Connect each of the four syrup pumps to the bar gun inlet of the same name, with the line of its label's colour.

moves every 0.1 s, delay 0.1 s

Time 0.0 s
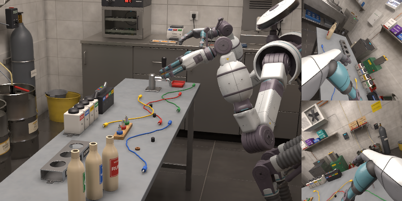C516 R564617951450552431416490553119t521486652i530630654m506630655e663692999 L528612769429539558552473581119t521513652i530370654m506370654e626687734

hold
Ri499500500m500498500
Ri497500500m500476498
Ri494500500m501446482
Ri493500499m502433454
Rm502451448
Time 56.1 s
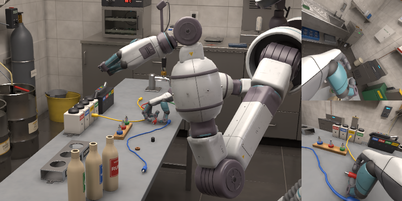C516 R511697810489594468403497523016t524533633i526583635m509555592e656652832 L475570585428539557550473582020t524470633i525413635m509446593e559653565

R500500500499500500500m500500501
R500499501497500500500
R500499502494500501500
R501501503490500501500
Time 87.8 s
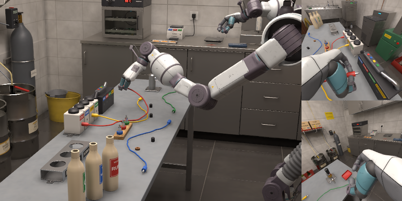C516 R610601964438577484474500597014t524534633i526582635m509554593e765573960 L463667861461587530526480594003t524460633i528430635m509444579e568653797

L484518497500483497500
L487521498499489499500
L488525499499495500500
L491528499
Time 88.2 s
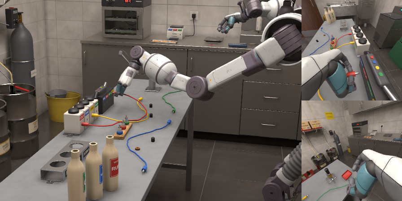C516 R610601964438577484474500597014t524534633i526582635m509554593e765573960 L456676860459589521506480598003t524460633i528430635m509444579e566647805

L493525500t506478489i503518490
L497517500
hold
hold
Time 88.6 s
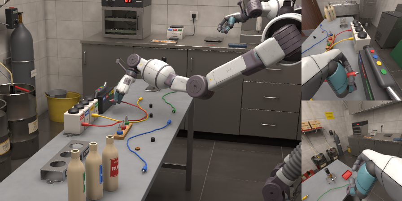C516 R610601964438577484474500597014t524534633i526582635m509554593e765573960 L454685860459589521505480598003t525460633i527430635m509444579e567647806

hold
hold
hold
L498502501500503500500
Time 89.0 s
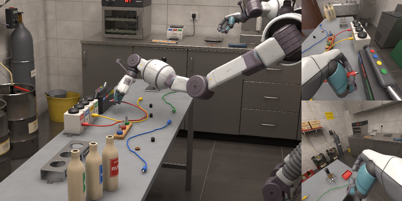C516 R610601964438577483474500597014t524534633i526582635m509554593e765573960 L454685860458589521505480598003t526460633i527430635m509444579e567647805

L497503501500506501500
L496504501500507501500
L497503500501507501500
L498502500
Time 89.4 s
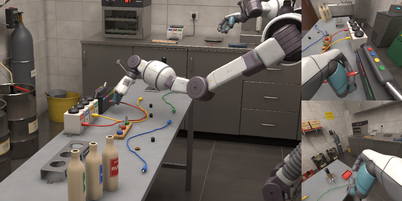C516 R610601964438577483474500597014t524534633i526582635m509554593e765573960 L452686860459588525515479597003t526460633i527430635m509444579e567649803

hold
hold
hold
L499501501
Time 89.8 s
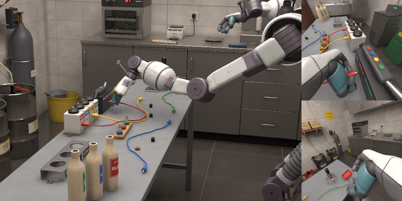C516 R610601964438577483474500597014t524534633i526582635m509554593e765573960 L452686860459588526516479597003t526460633i527430635m509444579e567650802

L498502501
hold
L499501500
L497500500
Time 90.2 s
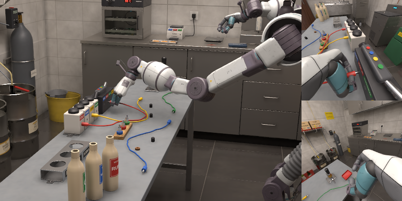C516 R610601964438577483474500597014t524534633i526582635m509554593e765573960 L452687861459588526516479597003t526460633i527430635m509444579e567649803

L495500501
L495500501
L495500501
hold
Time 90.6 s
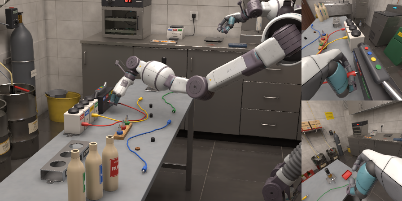C516 R610601964438577483474500597014t524534633i526582635m509554593e765573960 L450687861459588526516479597003t526460633i527430635m509444579e566647804

hold
hold
L497500500499503499500t504474486i505522486
L496500500499505498500t504473485i505523485
